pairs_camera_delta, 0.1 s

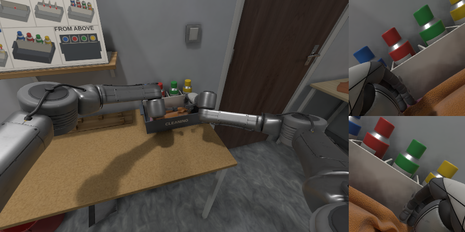R 78 -50 858, -16 54 82, -23 -83 50, 21, tips 15 32 134, 25 69 135, 6 70 136, -12 71 131. L -97 -19 820, -3 52 86, 28 83 -49, 20, tips 16 -33 134, 25 -68 135, 7 -68 135, -11 -69 132. Base. Head -15 38. Camera 545, 0 -78 -62

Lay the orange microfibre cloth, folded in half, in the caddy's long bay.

R: position x=+1 y=-1 z=-3 rotation rx=+0.0 ry=+0.0 rz=+0.0 grip=-1 thumb thumb_x=+0 thumb_y=-1 thumb_z=+0 index index_x=+0 index_y=+1 index_z=+0 middle middle_x=+0 middle_y=+1 middle_z=+0 ring ring_x=+1 ring_y=+0 ring_z=+0 | L: position x=+1 y=-2 z=-3 rotation rx=-0.1 ry=+0.0 rz=+0.0 thumb thumb_x=+0 thumb_y=+1 thumb_z=+0 index index_x=+0 index_y=-1 index_z=+0 middle middle_x=+0 middle_y=-2 middle_z=+0 ring ring_x=+0 ring_y=-1 ring_z=+0 | base forward=+0 left=+0 turn_left=+0.0
